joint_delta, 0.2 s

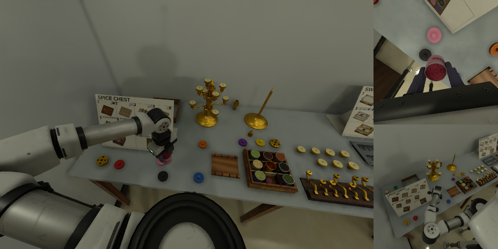R joints -83 107 100 137 85 71 79, 556 92 150, 0 0 -100, 76 -65 0, 45. Torso joints 687. Base. Head 0 48. Camera 249 0 697, 67 0 -74, 0 -100 0

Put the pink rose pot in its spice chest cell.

R580499494533505497403490 E501501
